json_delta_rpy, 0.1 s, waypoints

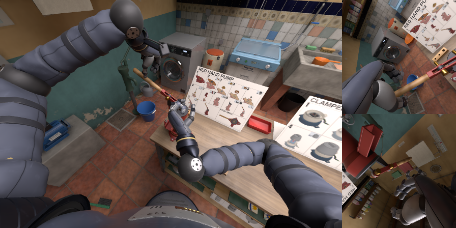R 442 -33 328, 88 -44 17, 44 90 0, 25, tips 15 27 124, 24 67 125, 6 67 125, -10 40 66, -22 39 59. L 567 133 387, 11 29 -95, -90 44 3, 38, tips 14 -20 125, 23 -73 125, 6 -74 125, -10 -40 65, -22 -40 58. Base. Head 5 50. Camera 127 7 644, 64 5 -76, 8 -100 0

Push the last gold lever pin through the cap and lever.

{"right": {"position": {"x": 0.2, "y": -0.3, "z": -0.2}, "rotation": {"roll": 0.2, "pitch": 0.1, "yaw": -0.8}, "thumb": {"thumb_x": 0.1, "thumb_y": 0.0, "thumb_z": 0.0}, "ring": {"ring_x": 0.0, "ring_y": -0.1, "ring_z": 0.0}, "little": {"little_x": 0.2, "little_y": 0.0, "little_z": -0.6}}, "left": {"position": {"x": 0.5, "y": 9.1, "z": 9.6}, "rotation": {"roll": 0.6, "pitch": -0.5, "yaw": 0.6}, "thumb": {"thumb_x": 0.2, "thumb_y": 0.7, "thumb_z": 0.0}, "index": {"index_x": -0.1, "index_y": -0.9, "index_z": 0.0}, "middle": {"middle_x": 0.9, "middle_y": 0.1, "middle_z": -0.1}, "ring": {"ring_x": 0.0, "ring_y": 0.0, "ring_z": 1.0}, "little": {"little_x": 0.8, "little_y": -0.1, "little_z": 0.5}}, "head": {"pan": 0.1, "tilt": 0.0}}
